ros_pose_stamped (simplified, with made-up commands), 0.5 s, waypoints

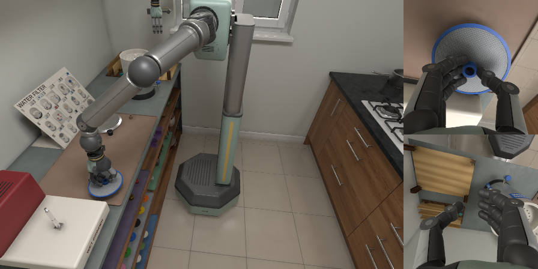R 438 -402 1222, 0 -1 -100, -28 96 -1, 25, tips 0 -23 145, 23 21 147, 0 21 146, -23 20 146. L 440 632 896, 2 0 -100, -99 -16 -2, 22, tips 0 18 145, 23 -13 145, 0 -21 148, -23 -13 145. Base. Camera -23 1213 1723, 6 -75 -66, -99 -11 3
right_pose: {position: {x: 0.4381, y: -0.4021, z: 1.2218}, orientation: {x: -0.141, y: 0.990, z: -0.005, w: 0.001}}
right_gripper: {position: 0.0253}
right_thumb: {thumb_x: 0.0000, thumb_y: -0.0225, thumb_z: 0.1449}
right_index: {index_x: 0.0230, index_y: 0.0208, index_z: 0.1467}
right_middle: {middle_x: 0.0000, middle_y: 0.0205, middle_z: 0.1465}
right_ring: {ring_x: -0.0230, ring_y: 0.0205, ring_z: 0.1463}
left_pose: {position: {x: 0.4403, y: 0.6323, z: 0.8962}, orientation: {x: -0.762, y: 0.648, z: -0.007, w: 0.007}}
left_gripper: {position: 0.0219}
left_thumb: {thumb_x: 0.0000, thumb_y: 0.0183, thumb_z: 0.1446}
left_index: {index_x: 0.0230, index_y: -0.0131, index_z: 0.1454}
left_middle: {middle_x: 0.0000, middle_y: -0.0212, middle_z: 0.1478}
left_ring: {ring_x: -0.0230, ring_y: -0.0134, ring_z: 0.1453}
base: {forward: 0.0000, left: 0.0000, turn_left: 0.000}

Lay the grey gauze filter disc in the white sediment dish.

right_pose: {position: {x: 0.4377, y: -0.4023, z: 1.2219}, orientation: {x: -0.141, y: 0.990, z: -0.006, w: 0.001}}
right_thumb: {thumb_x: 0.0000, thumb_y: -0.0223, thumb_z: 0.1450}
right_index: {index_x: 0.0230, index_y: 0.0206, index_z: 0.1466}
right_middle: {middle_x: 0.0000, middle_y: 0.0206, middle_z: 0.1463}
right_ring: {ring_x: -0.0230, ring_y: 0.0208, ring_z: 0.1464}
left_pose: {position: {x: 0.4401, y: 0.6322, z: 0.8965}, orientation: {x: -0.762, y: 0.647, z: -0.007, w: 0.007}}
left_gripper: {position: 0.0069}
left_thumb: {thumb_x: 0.0000, thumb_y: 0.0103, thumb_z: 0.1426}
left_index: {index_x: 0.0230, index_y: -0.0138, index_z: 0.1455}
left_middle: {middle_x: 0.0000, middle_y: -0.0082, middle_z: 0.1438}
left_ring: {ring_x: -0.0230, ring_y: -0.0141, ring_z: 0.1454}
base: {forward: -0.0045, left: -0.0030, turn_left: -0.165}
